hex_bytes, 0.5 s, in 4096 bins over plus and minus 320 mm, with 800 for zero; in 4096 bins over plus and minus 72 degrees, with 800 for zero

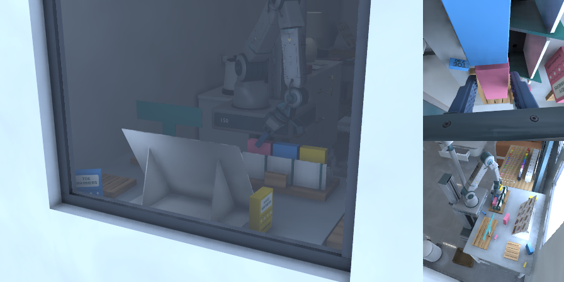R 181 583 1914, -51 82 27, -47 0 -88, 45. Base. Camera 1507, 0 29 96, 100 1 0

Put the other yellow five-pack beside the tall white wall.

7A18E469585E8928A997B800800800
